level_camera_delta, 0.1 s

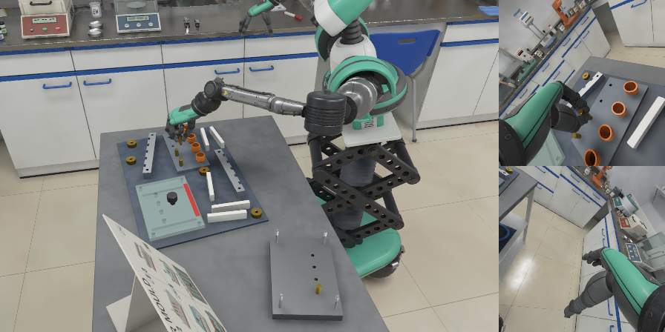R 47 638 1676, 0 100 0, -100 0 2, 96, tips 15 -12 123, 21 106 124, 4 106 125, -13 107 122, -28 104 102. L -192 762 1120, -11 99 2, 98 11 -16, 1, tips 15 -39 124, 23 -52 125, 6 -58 126, -9 -40 59, -20 -38 56. Base. Camera 844, 2 61 79, 100 -3 0

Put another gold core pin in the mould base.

R500500500500500500500 L539492458499501500499t501488496i498506498m500507497r500500500l501500500 B500500500
